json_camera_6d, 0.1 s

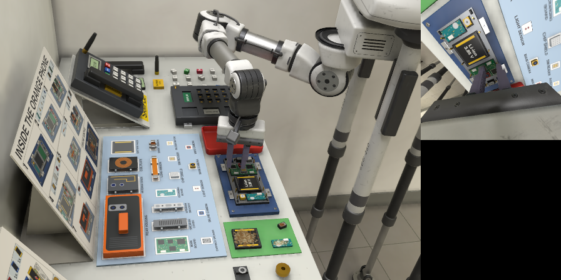R 65 56 1166, -7 81 58, -99 -11 2, 24. Base. Camera 777, 7 -81 -58
{"arm": {"position": [0.065, 0.056, 1.166], "rotation": [-0.076, 0.578, -0.812, -0.994, -0.105, 0.019], "gripper": 0.024}, "base": [0.000, 0.000, 0.000]}

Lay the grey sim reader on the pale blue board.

{"arm": {"position": [0.082, 0.058, 1.168], "rotation": [0.089, 0.587, -0.804, -0.994, -0.001, -0.110], "gripper": 0.024}, "base": [0.000, 0.000, 0.000]}
